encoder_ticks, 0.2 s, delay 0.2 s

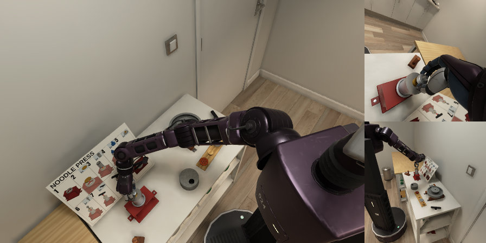R joints 30 37 -23 52 82 -71 -86, 493 -291 198, 0 0 -100, 36 93 1, 22, tips 13 21 104, 20 55 106, 5 55 105, -8 34 55, -18 33 50. Torso joints 929. Base. Camera 315 74 1097, -11 -59 -80, -96 27 -7
2394,2463,1782,2642,2978,1240,1069,22,13,21,104,20,55,106,5,55,105,-8,34,55,-18,33,50,929,0,0,2048

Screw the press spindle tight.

2233,2498,1836,2888,2796,1454,1579,4,14,40,99,19,44,102,5,46,102,-8,34,52,-17,33,48,929,0,0,2048
